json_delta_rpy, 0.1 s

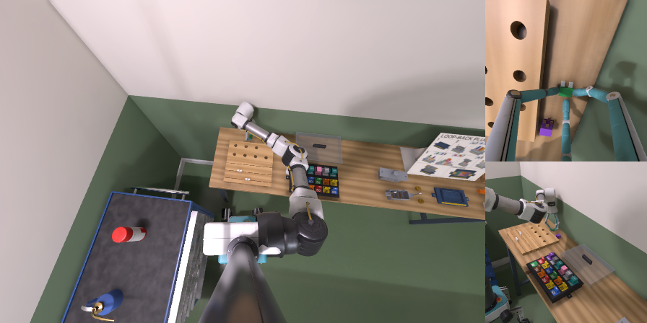R 649 -77 7, 1 -18 -98, 90 -43 8, 24, tips 0 -23 198, 16 13 197, -11 6 195. Base. Camera 35 -6 1113, 36 0 -93, -1 -100 0

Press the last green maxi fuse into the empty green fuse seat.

{"arm": {"grip": 0.29, "thumb": {"thumb_x": 0.0, "thumb_y": -1.9, "thumb_z": -0.6}, "index": {"index_x": 2.5, "index_y": 0.5, "index_z": -0.5}}}
